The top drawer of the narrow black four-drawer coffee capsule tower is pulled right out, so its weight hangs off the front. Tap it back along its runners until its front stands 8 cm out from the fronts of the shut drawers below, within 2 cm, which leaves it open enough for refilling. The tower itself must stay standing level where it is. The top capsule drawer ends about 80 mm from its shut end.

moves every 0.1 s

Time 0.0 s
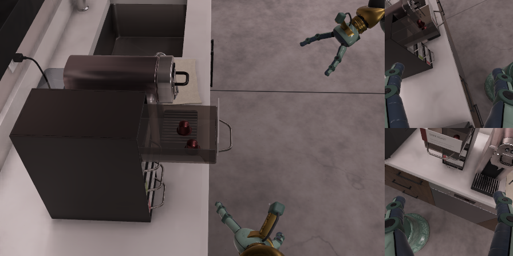C547 R568638435423559474461489591083t500451596i500549597e638655418 L521631329503559581589536471083t500550596i500451597e557647264

R501499499t500501500i500499500 L501499499
R494503499500503497500t500509500i500488500
R483509498499509493500t500512500
R471517494499513490500t500511499i500490499
R463522490499514490500t500508499i500490499
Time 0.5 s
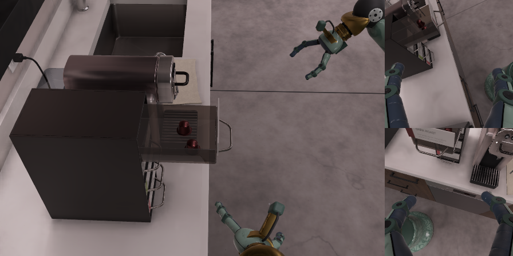C547 R558644433427567484473494596062t500463596i500536597e636654421 L521631329503559581589536471083t500550596i500451597e557647264

R460525484499513490500t500506500i500489500
R460525479499513489500t500506500i500488500
R462524474499514489500t500505500i500488500
R463523471499514490500t500506500i500488500e460494520
R464522468498514490500t500507500i500488500e452495517
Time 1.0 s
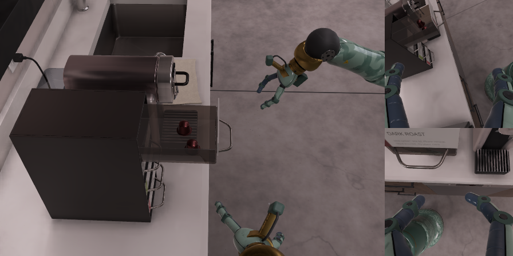C547 R537657421440580499497499600037t500472596i500519597e621651431 L521631329503559581589536471083t500550596i500451597e557647264

R465521466498514489500t500508500i500488500e444496512
R469517469499514489500t500511500i500492500e443501503
R474512476499514489500t500512500i500494500e447506493
R483506484499510492500t500512500i500496500
R494501492t500504499i500492497
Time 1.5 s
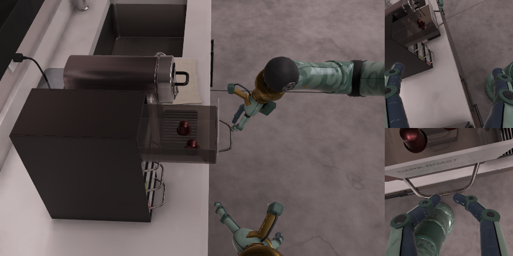C547 R523665409455589509519500598009t500488596i500509597e595651432 L521631329503559581589536471083t500550596i500451597e557647264

R501500497t500513494i500477488
Rt500505498i500493497
Rt500513494i500486491
Rt500500502i500509504
R501499499t500499500i500502501
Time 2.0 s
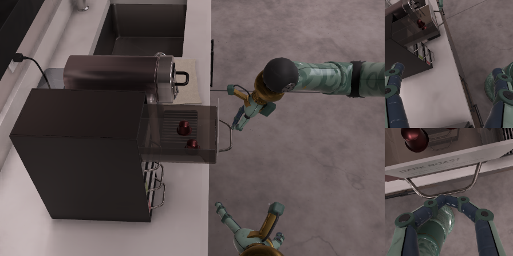C547 R523665409455589509519500598000t500493595i500502595e594651431 L521631329503559581589536471083t500550596i500451597e557647264

Rt500499500
R502498499t500500501i500505502
Ri500505502
hold
hold
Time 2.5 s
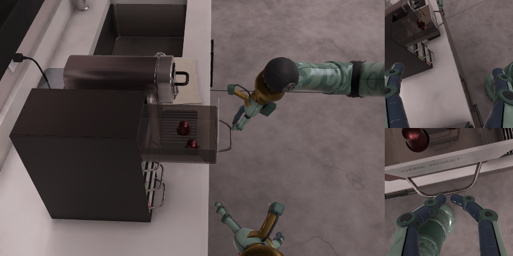C547 R523664409455589508519500598004t500492596i500507596e594651431 L521631329503559581589536471083t500550596i500451597e557647264

R494500500
R486500500500499501500
R483499500500499502500
R481499500501499502500
R477499501501499502500
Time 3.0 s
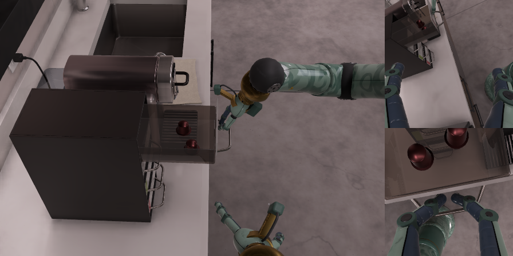C547 R516665409454588508517500598004t500492596i500507597e589652430 L521631329503559581589536471083t500550596i500451597e557647264

R472499501500499503500
R469500501500499503500
R470500501501499502500e476501487
R473499501501499502500
R478499500500499502500
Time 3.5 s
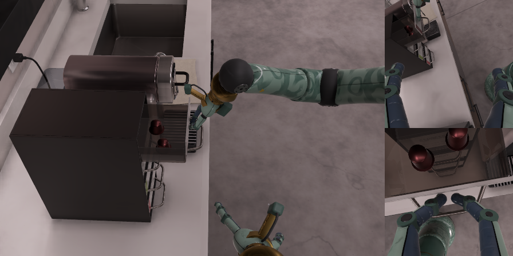C547 R498665410450586508515500599004t500493596i500507597e577651424 L521631329503559581589536471083t500550596i500451597e557647264

R484499500500499502500t500499500
R489499500
R495499500500500501500
hold
hold
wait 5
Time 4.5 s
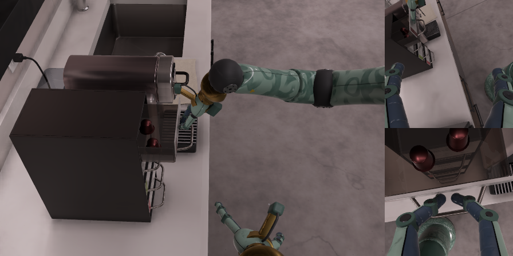C547 R494665410448585508515500599005t500492596i500507597e574651422 L521631329503559581589536471083t500550596i500451597e557647264

R516496499500501499500
R532492498500501498500t500494500i500507500
R543486498500501497500t500482500i500519500e523501513
R547481498500502497500t500471500i500529500e524494518
R543480498500502497500t500467500i500536500e521482524
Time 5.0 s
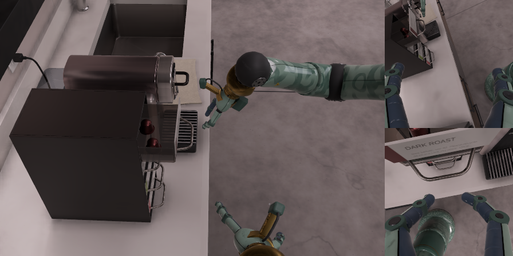C547 R510659409452587509517500599036t500475597i500522597e583650429 L521631329503559581589536471083t500550596i500451597e557647264

R533482498500501497500e516476524
R519489499e508483514
R507496499t500495500
Rt500497500
hold
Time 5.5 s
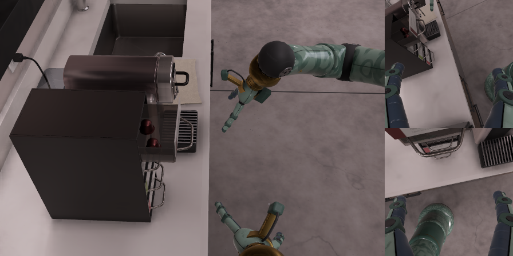C547 R519655409454588509518499598083t500450597i500549597e588643436 L521631329503559581589536471083t500550596i500451597e557647264

hold
hold
hold
hold
hold
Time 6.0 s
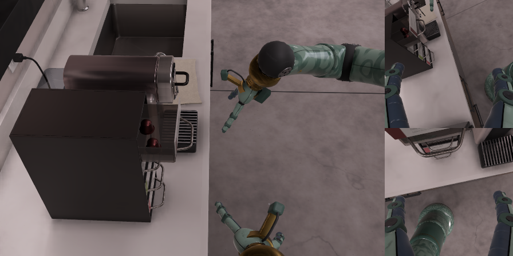C547 R519655409454588509518499598083t500450597i500549597e588643436 L521631329503559581589536471083t500550596i500451597e557647264

hold
hold
hold
hold
hold
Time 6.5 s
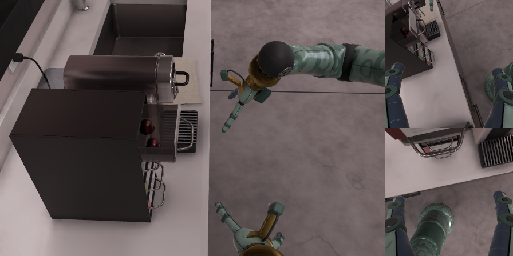C547 R519655409454588509518499598083t500450597i500549597e588643436 L521631329503559581589536471083t500550596i500451597e557647264

done
